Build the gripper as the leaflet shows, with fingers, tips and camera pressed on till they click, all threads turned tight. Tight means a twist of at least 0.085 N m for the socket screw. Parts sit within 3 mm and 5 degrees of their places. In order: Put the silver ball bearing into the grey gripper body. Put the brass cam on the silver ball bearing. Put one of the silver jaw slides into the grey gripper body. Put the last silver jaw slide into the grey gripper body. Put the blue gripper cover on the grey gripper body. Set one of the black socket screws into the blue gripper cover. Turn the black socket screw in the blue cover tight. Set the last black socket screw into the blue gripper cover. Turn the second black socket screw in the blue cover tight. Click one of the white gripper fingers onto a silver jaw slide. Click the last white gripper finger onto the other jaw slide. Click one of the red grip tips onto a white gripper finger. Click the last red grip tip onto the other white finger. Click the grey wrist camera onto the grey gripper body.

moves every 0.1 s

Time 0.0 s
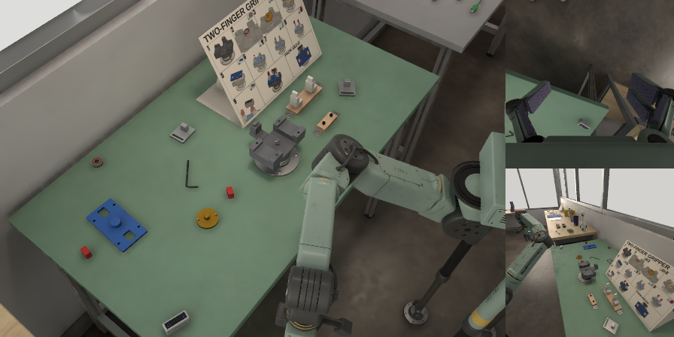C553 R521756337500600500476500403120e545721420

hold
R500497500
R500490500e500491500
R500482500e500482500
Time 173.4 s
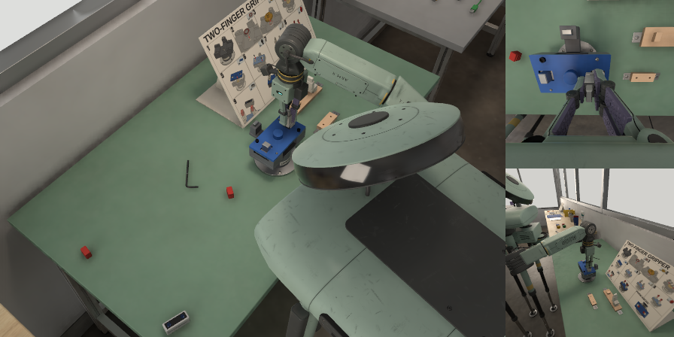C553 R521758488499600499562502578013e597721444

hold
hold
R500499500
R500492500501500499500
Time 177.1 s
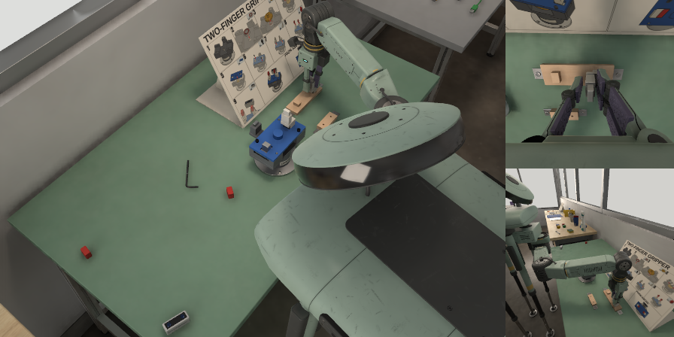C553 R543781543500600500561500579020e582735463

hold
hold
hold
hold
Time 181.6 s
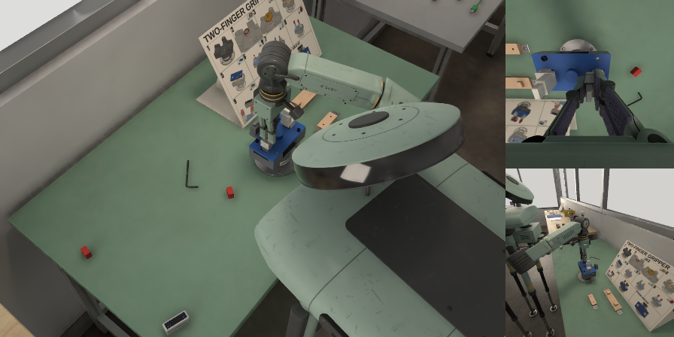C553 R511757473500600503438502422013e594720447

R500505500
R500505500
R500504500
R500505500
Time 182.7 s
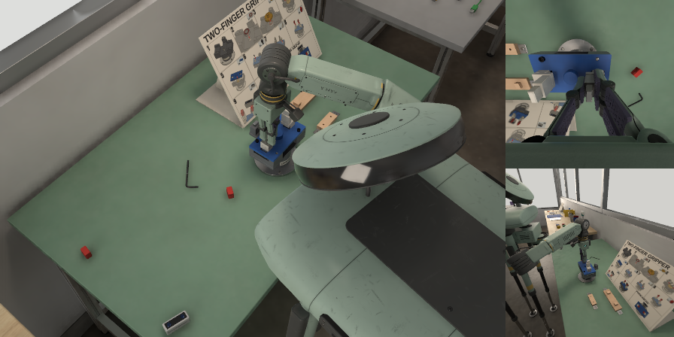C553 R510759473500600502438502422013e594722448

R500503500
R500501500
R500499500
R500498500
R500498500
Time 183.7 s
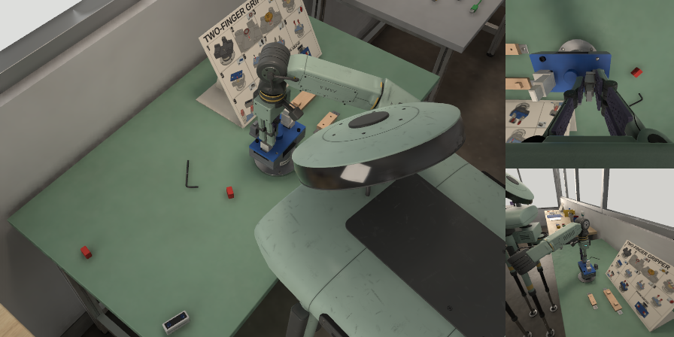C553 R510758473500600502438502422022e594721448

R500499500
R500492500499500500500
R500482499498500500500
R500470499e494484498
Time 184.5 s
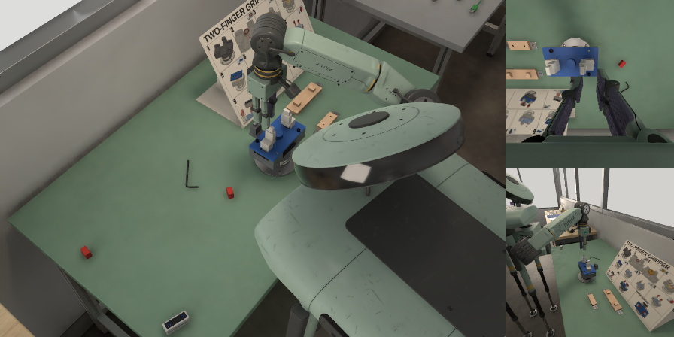C553 R505737470500600501438500422023e587712449

R460503476499501500506e471497523
R456514474499501500500e469495521
R456517474500502500500
R455518473500502500500
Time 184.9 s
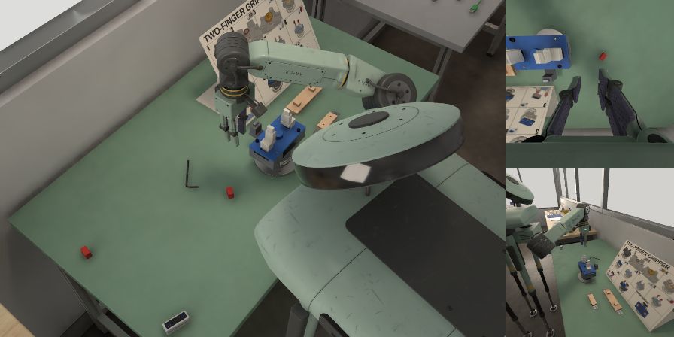C553 R486742458501600500436501423029e574708458

R455518474500502501500e462495518
R456518474500502501500e458501521
R457518475500502501500e454507522
R456518474500502501500e451508520
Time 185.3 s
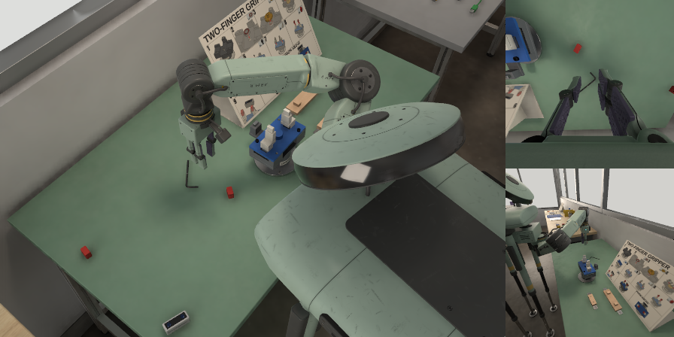C553 R467750447501600501434501425029e555707466

R455518474499502501500e447511518
R455518474499502501500e445512515
R456519474500502501500e446510509
R456519474500502501500e444514506
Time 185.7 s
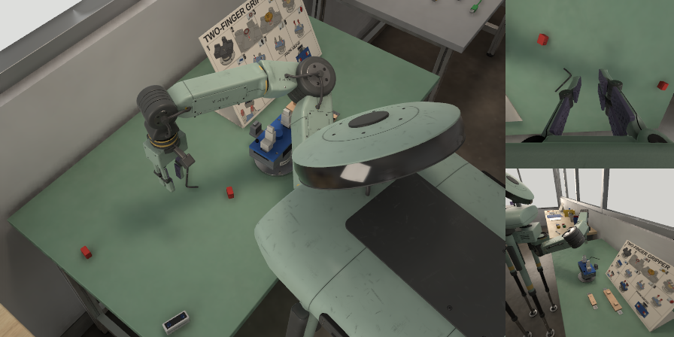C553 R448758436501600500431501427029e532711472

R455518473500502501500e445513502
R455518474500502501500
R455518474500502501500
R457518474500502501500
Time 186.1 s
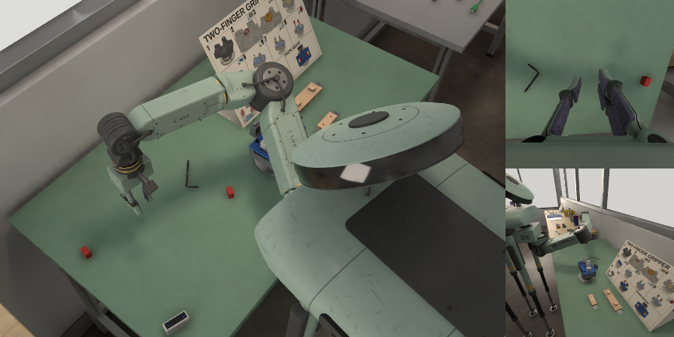C553 R428766424501600500429501429029e508714470

R456518474500502501500
R456518475500502501500
R456518475500502501500
R456520474
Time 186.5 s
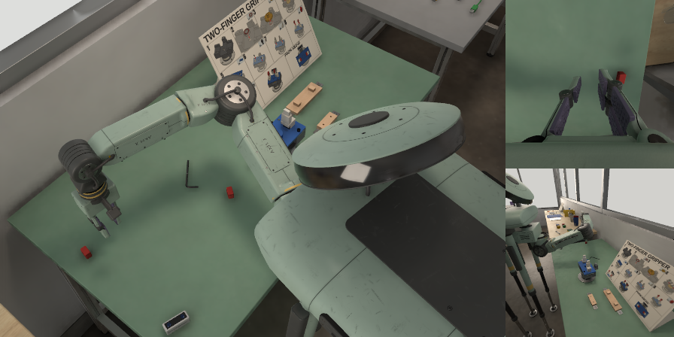C553 R409773413501600500427501431029e487717463

R458521476500501502500
R465523480500501502500
R473525485500501501500
R484522492
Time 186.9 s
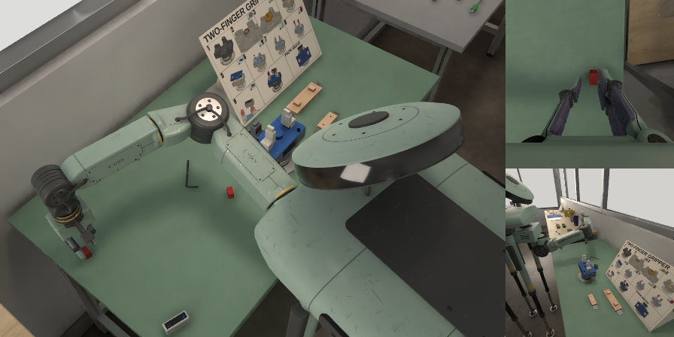C553 R396783405501600500426501432029e472723454

R493517497
R498509500
R500503500
hold
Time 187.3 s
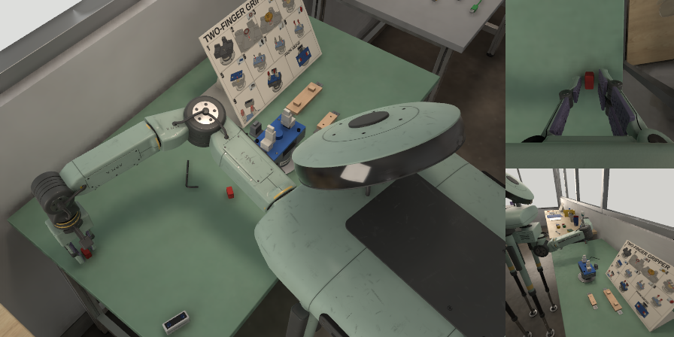C553 R395786405500600500426500432029e471725453

hold
R500503500
R500506501
R500506501500501500500
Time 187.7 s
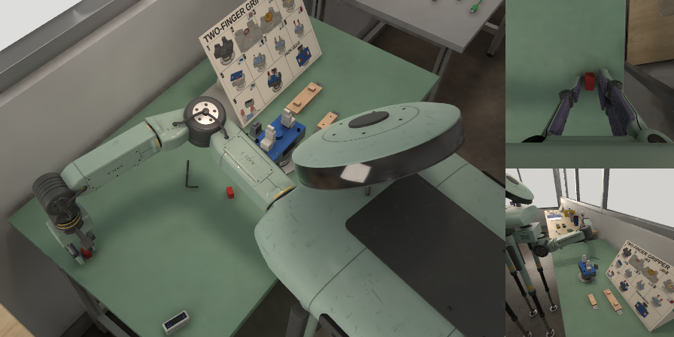C553 R395788405500600500426500433029e471726454

R501505501
hold
hold
R500500500500500500471
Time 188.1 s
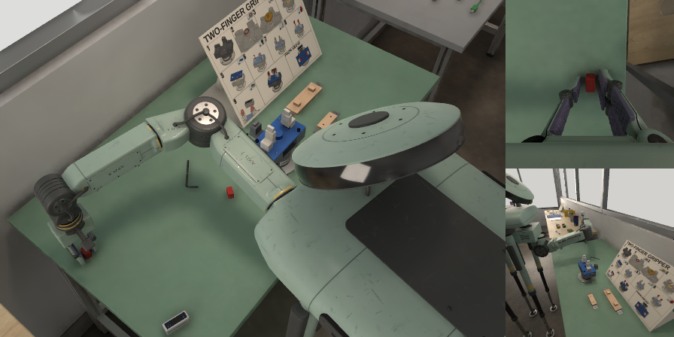C553 R395789405500600500426500433029e471726454

hold
hold
hold
hold
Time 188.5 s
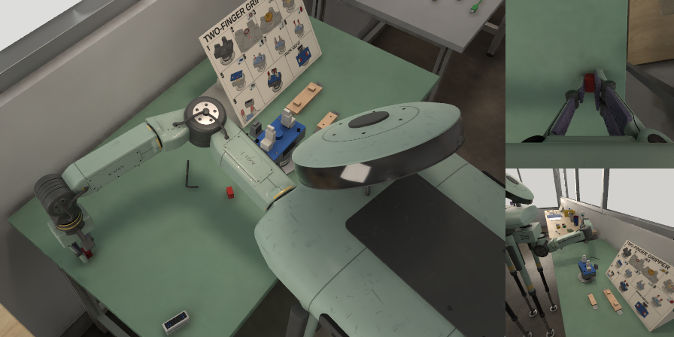C553 R395789405500600500426500433015e471726454

hold
hold
hold
hold
hold
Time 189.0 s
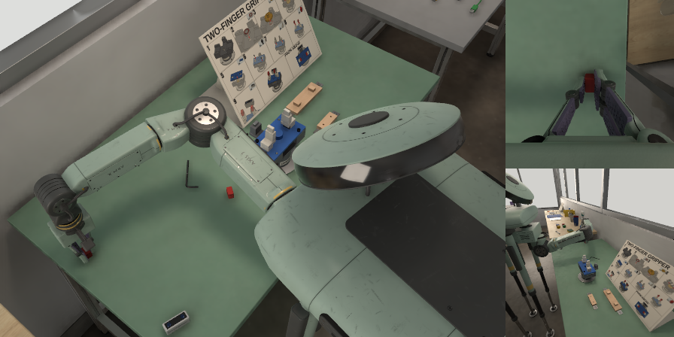C553 R395789405500600500426500433014e471726454

R502492501500502500500
R505484504500504500500
R515478510500508500500
R525477516500513500500
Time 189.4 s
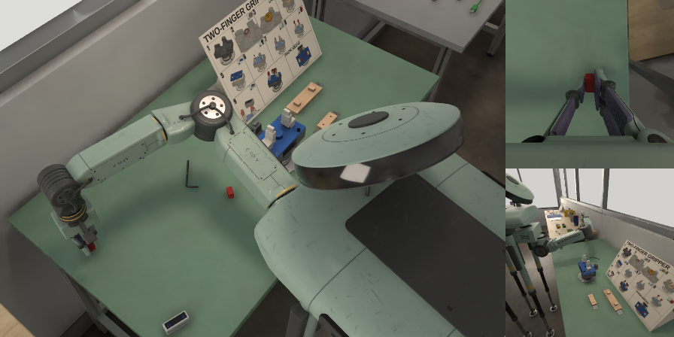C553 R400782408499600500420500440014e474723456

R533479522500518500500e534489521
R539481525499521499500e537497524
R542482528499524499500e542495523
R542483528500526499500
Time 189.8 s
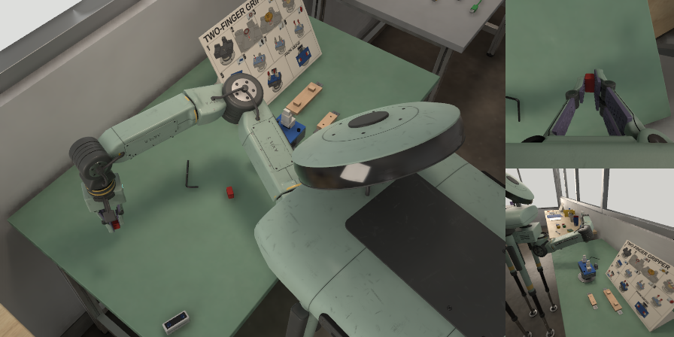C553 R417773419499600500405499470014e491719466

R542484527500528499500e545494517
R543484528500530499500e545502517
R542484528500531499500
R542484528500532499500
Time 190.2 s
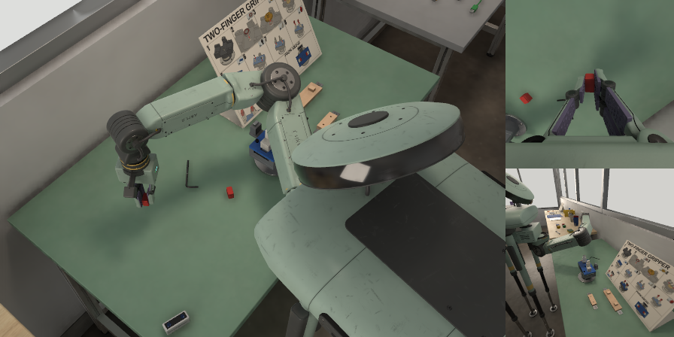C553 R435766431499600500401499515014e513717472

R541484527499533499500
R543483528499535499500
R542483527499534499500e548502501
R542484527500535499500e546505499
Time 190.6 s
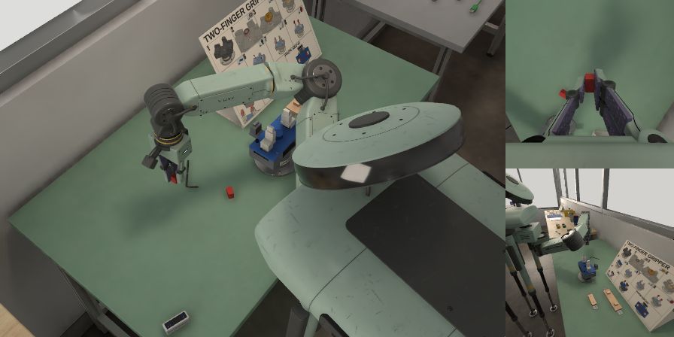C553 R452760441499600500418499557014e536714473

R541485528500535499500
R542483529500535499500
R542483528499534499500
R542484528500534499500
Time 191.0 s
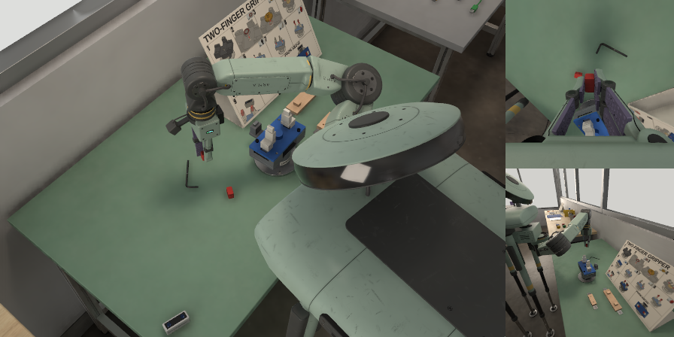C553 R472752455499600500463500593014e557711467

R542484527500533499500
R542483527500533500500
R542483528500531500500e535498478
R542484528500529499500e529507485
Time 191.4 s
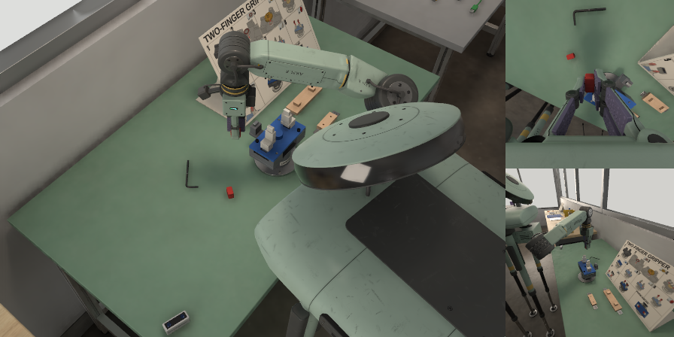C553 R491744467499600500510500599014e575709457

R543487529500528499500e527508485
R543490529500527499500
R543494528500524499500
R541499527500521499500
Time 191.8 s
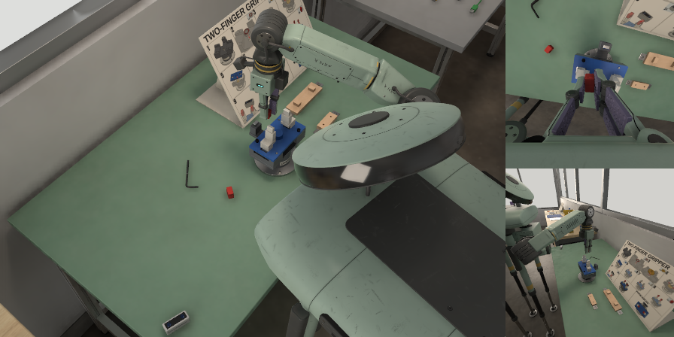C553 R510741479499600500548501588014e587712449

R537503525500517499500
R530506520501512500500
R520510513501508500500e511500487
R510511507500505499500e506497491
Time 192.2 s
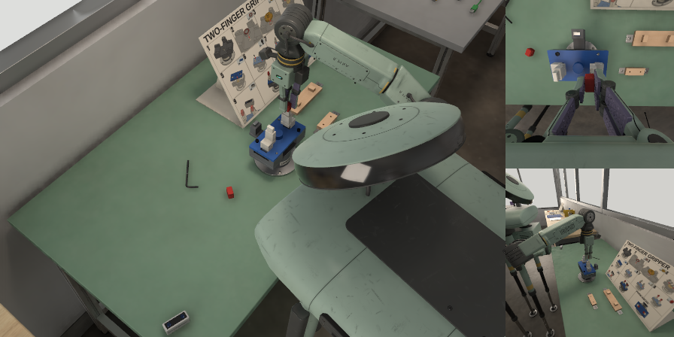C553 R521743486499600500561501579014e594713443

R504507503e502498496
hold
hold
hold
R500500501
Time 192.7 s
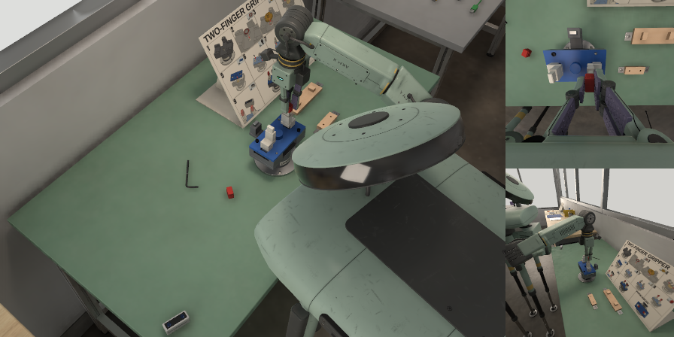C553 R522745487500600500563500578014e594713442

R500502502
R500504501
R500505500
R500505500
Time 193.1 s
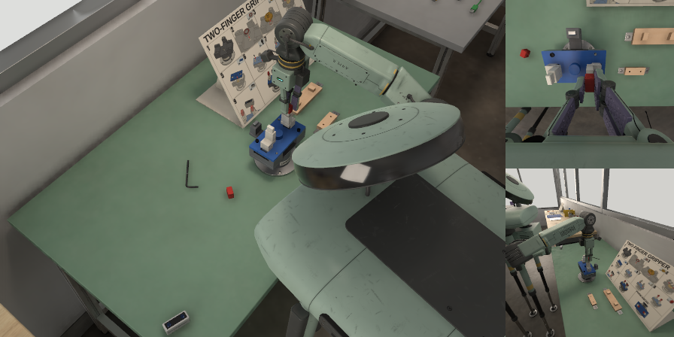C553 R522747488500600500563500578014e595713442

R500505500
R500507500500500500500
R500507500
R500507500
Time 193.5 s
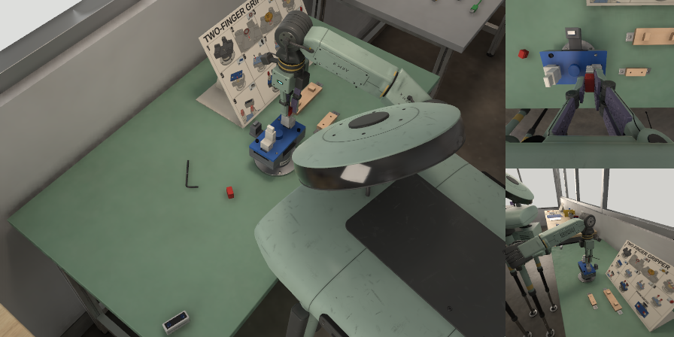C553 R522749487500600500563500578014e595714442

R500507501
R500508500
R500509500
R500511501
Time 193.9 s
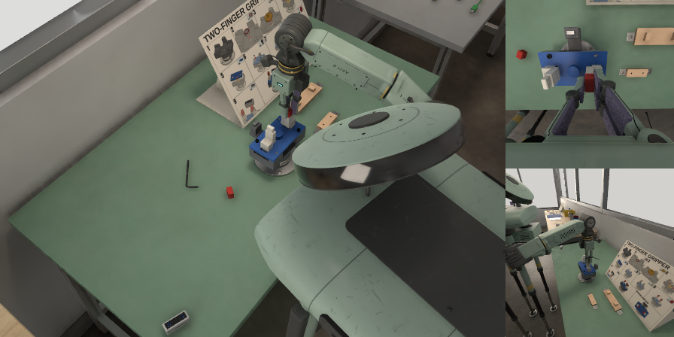C553 R522750487500600500563500578014e596715443

R500509500
R500510501
R500509501
R500508501
R500506501
R500504500
R500502500
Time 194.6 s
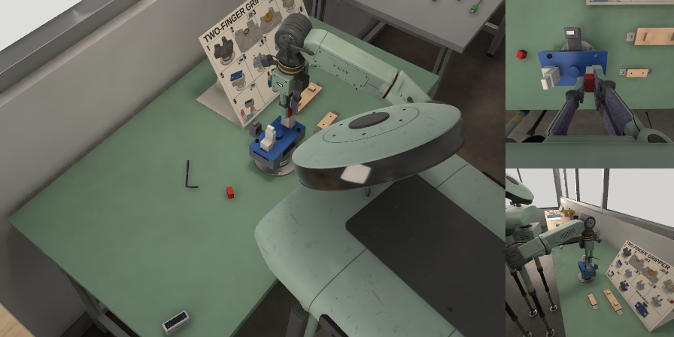C553 R522750488500600500563500578014e596715443

R500500500
R500499500
R500498500
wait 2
R500499500500500500510
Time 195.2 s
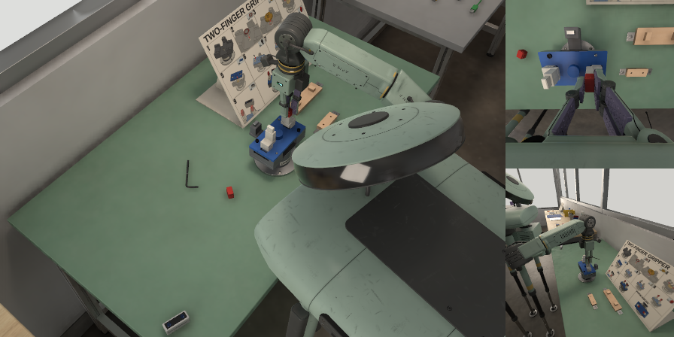C553 R522750488500600500563500578014e595715443

R500500500
hold
R500499500
R500491500
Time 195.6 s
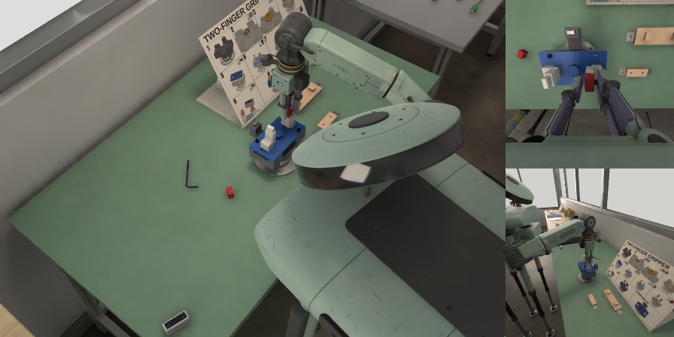C553 R522749488500600500563500578024e595715443

R498482498
R489479490500503500500e493493504
R479481479500506500500e490496509
R470489470500509500500e488497512
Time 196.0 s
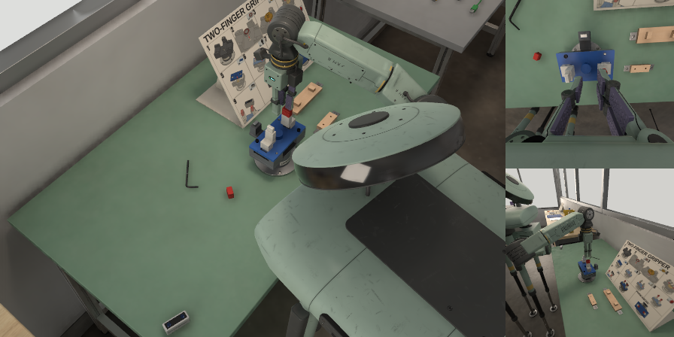C553 R517742483500600500566500575024e592712444

R465499464500511500505e486498514
R463508463500513500500e484500516
R464517464499515500500e483502517
R470529469499515501500e487502513
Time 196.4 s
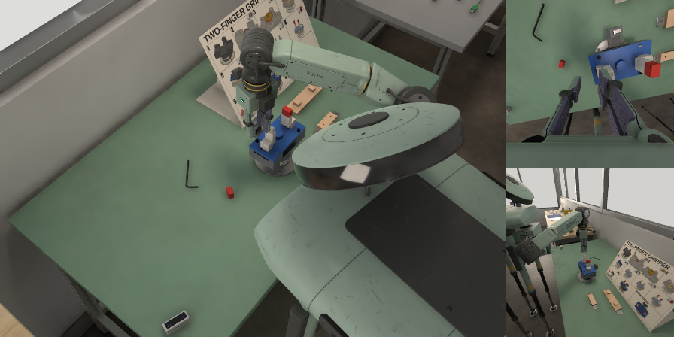C553 R499746465500600501581499558029e585712451

R475539475499515501500e492500507
R478544478499515501500e491501508
R479547479500515501500e488513517
R480546480500514501500e485515519
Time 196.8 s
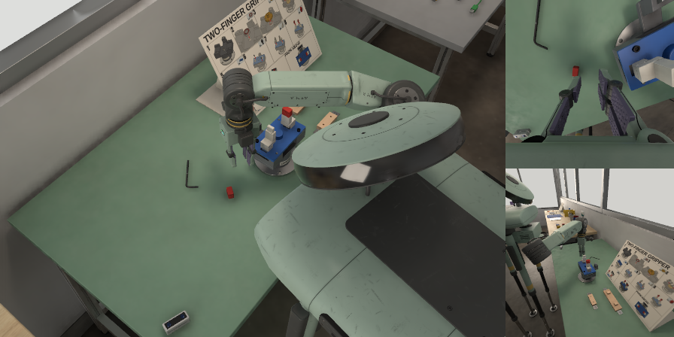C553 R490766456500600501592500539029e581713456

R481545481499512501500e483518520
R485541485500510501500e484523520
R489536489500507501500e487518515
R494528494500504500500e492511509
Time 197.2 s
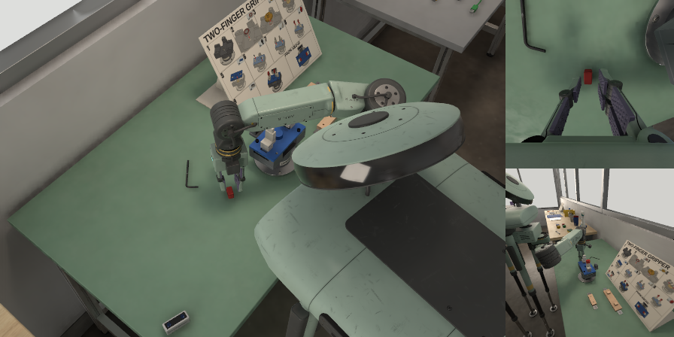C553 R484783450500600500597500526029e573721464

R497519497e496507505
R499510499e500504502
R500503500500500501500
hold
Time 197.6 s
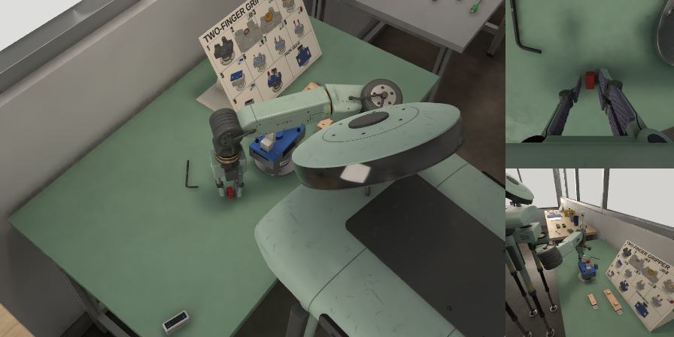C553 R483787449500600500597500525029e572723466

hold
R500502500
R500505500
R500506500
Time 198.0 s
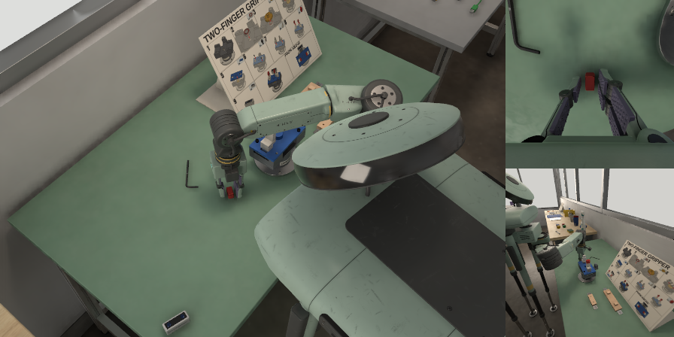C553 R483788449500600500597500525029e573723466

R500504501
R500502501
hold
hold
R500500500500500500471
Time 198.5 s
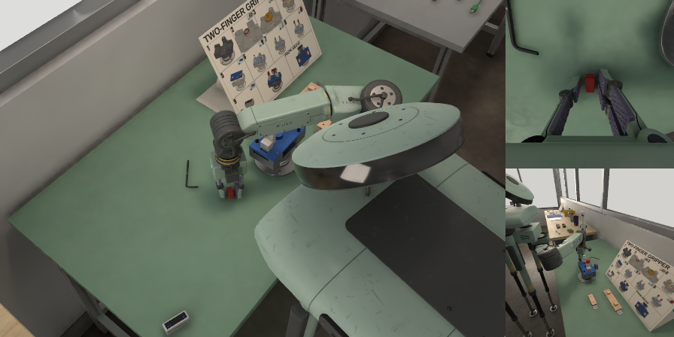C553 R483789450500600500597500525029e573724466

hold
hold
hold
hold
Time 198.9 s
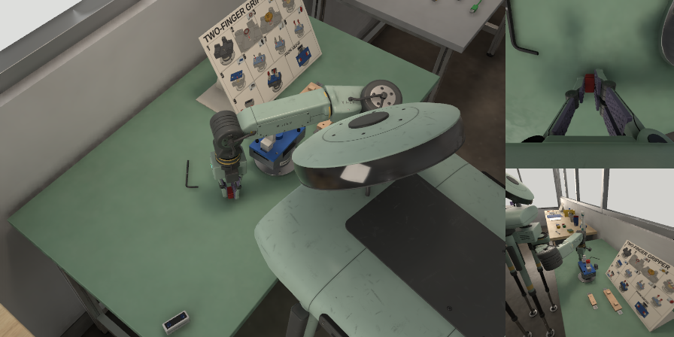C553 R483789450500600500597500525015e573724466

hold
hold
hold
hold
hold
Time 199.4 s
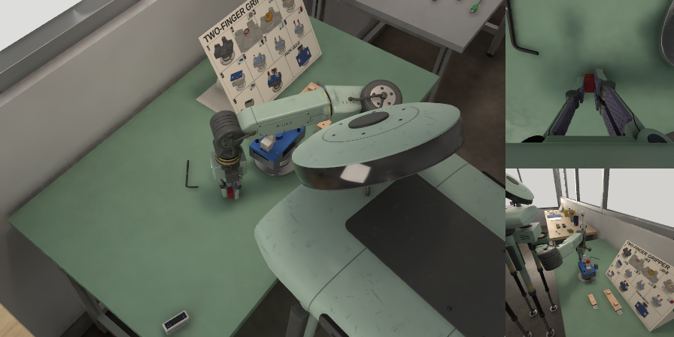C553 R483789450500600500597500525014e573724466

R501492500500499500500
R502482501500498500500
R505473504500495500500
R509467508500492499500
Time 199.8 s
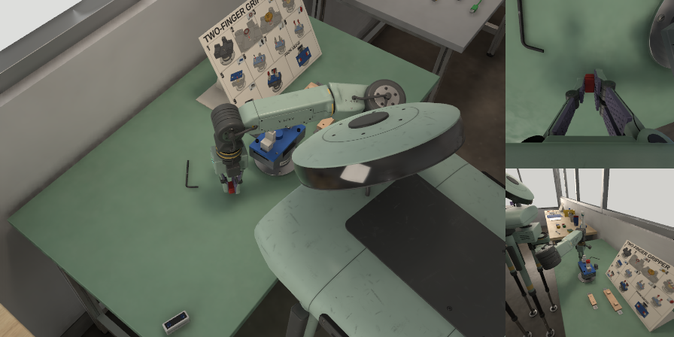C553 R485782450499600500596501529014e574722464

R514463513500489499500
R517459516499486500500
R519458517499484500500
R520459517500482499500
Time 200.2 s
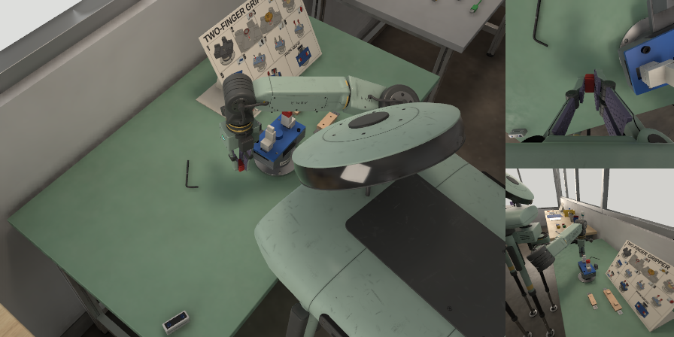C553 R492764457499600500588501547014e581721460

R520458518500482499500e510488487
R521457519500482499500e510483485
R523460520500483499500e511480481
R524467521500485499500e510486484
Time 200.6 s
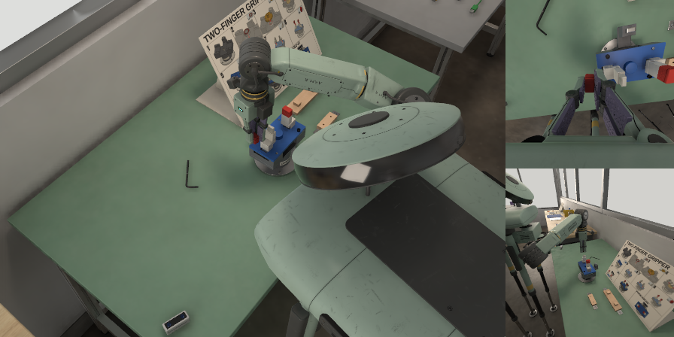C553 R501746465500600500573501569014e585715453

R524481521500489500500e512490483
R522496520501492500500e513497486
R515507514501495500500e510504492
R506511506500497500500e505508499
